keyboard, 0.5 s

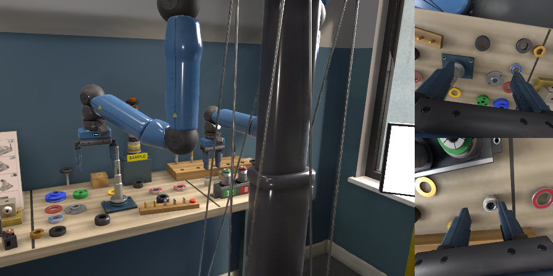R 29 451 1354, 1 100 0, -88 0 -48, 47. L -355 345 1020, 0 100 0, -90 0 -43, 94. Base. Camera 548, 0 24 97, 100 -2 0

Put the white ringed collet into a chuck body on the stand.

R> a16 f31 w6
